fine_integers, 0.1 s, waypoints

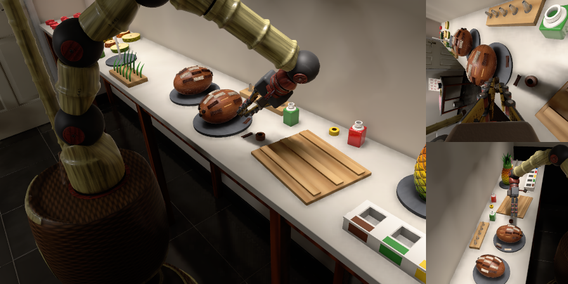R 520 -50 957, -22 70 -68, 42 -56 -71, 11. Base. Camera 40 -921 1510, 31 77 -55, 89 -44 -11
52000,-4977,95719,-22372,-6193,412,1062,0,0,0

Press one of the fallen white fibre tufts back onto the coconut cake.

50554,262,95536,-21022,-1936,492,903,7,54,-4
